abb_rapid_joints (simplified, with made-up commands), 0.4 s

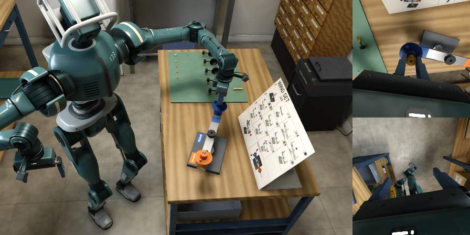R joints 136 101 -112 135 -79 113 -104, 258 -386 265, 0 -1 -100, -62 -78 1, 110. L joints 82 66 -74 99 88 -98 56, 458 366 212, 2 0 -100, 41 -91 1, 24. Torso joints 456. Base. Camera 931 -548 1182, -42 53 -74, 76 65 4
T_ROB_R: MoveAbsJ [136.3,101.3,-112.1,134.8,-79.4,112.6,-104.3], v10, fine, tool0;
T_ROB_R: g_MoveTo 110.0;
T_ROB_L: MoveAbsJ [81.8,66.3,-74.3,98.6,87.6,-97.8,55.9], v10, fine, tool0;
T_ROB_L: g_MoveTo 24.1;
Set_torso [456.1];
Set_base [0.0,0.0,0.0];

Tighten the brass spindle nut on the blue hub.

T_ROB_L: MoveAbsJ [82.7,66.3,-75.4,98.5,87.9,-97.5,6.2], v20, fine, tool0;
T_ROB_L: g_MoveTo 0.1;
Set_base [-0.1,0.1,0.0];
